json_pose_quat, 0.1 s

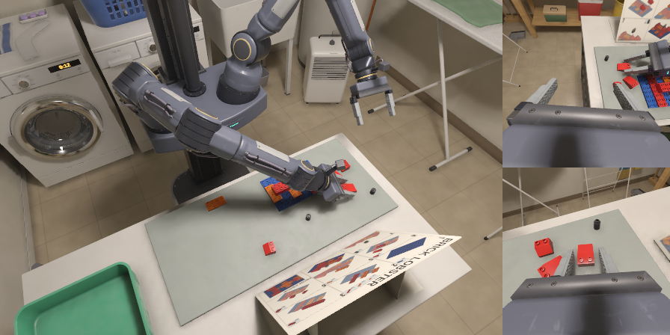R 579 264 882, 20 76 -61, 97 -26 0, 47. L 458 451 1003, 75 -14 -64, -18 -98 0, 110. Base. Camera 909 -254 1748, -52 27 -81, 49 87 -2
{"right": {"position": [0.579, 0.264, 0.882], "rotation": [0.268, -0.714, -0.545, -0.348], "gripper": 0.047}, "left": {"position": [0.458, 0.451, 1.003], "rotation": [0.038, 0.903, -0.080, 0.421], "gripper": 0.110}, "base": [0.000, 0.000, 0.000]}

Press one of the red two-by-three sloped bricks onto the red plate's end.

{"right": {"position": [0.578, 0.264, 0.882], "rotation": [0.266, -0.714, -0.546, -0.348], "gripper": 0.007}}
